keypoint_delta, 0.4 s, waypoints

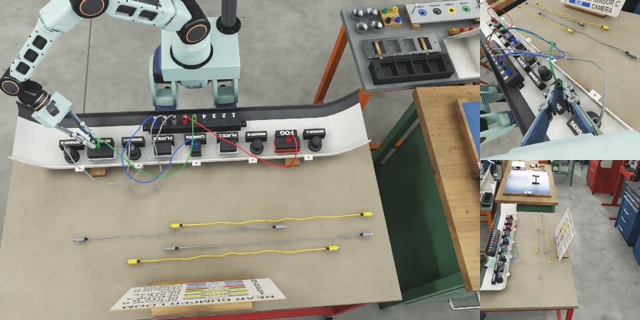R -415 1293 643, 63 71 -31, -44 0 -90, 14. Base. Camera 1397, 4 91 41, 100 -5 0

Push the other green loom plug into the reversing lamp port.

R501508497493502489504502513 B500500500
